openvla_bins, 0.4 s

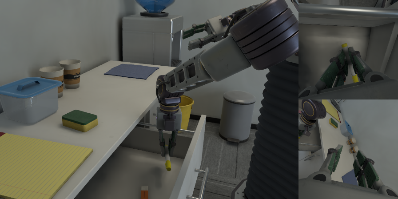R 159 -236 1046, -93 36 -9, -37 -86 34, 44. L 62 172 939, -3 93 35, 100 2 2, 14. Camera 1122, 2 -93 -37

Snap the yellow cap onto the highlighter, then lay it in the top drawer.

128 128 128 128 128 128 99 127 165 143 128 128 128 0
